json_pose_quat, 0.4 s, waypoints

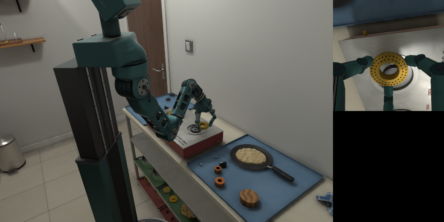R 309 353 138, 0 -1 -100, -99 -12 0, 63, tips 0 -39 152, 36 21 152, -34 20 152. Base. Camera 394 -732 789, -23 86 -46, 97 22 -7
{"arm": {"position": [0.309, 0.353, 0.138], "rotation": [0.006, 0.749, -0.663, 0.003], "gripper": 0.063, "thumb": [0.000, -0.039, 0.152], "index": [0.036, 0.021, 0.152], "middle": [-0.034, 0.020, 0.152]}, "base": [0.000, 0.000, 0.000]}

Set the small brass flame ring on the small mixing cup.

{"arm": {"position": [0.269, 0.384, 0.124], "rotation": [0.005, 0.787, -0.617, -0.002], "gripper": 0.048, "thumb": [0.000, -0.023, 0.147], "index": [0.016, 0.007, 0.145], "middle": [-0.016, 0.009, 0.146]}}
